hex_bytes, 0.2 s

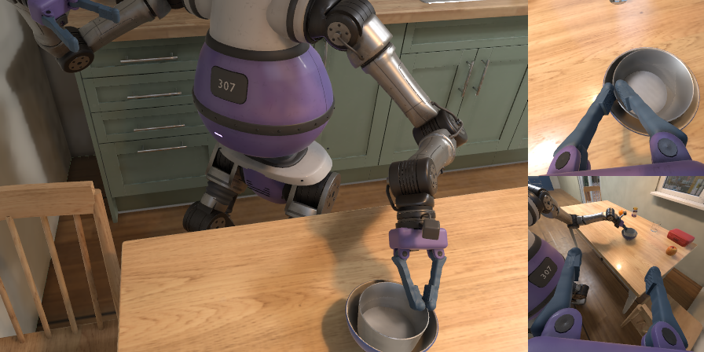R -326 323 879, 85 31 -43, -49 19 -85, 100. L 271 628 473, 2 65 -76, -98 -13 -13, 2. Camera 711, 1 61 79, 100 -1 0

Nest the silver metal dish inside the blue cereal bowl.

8008008008008008000008008047FC800800800D4E
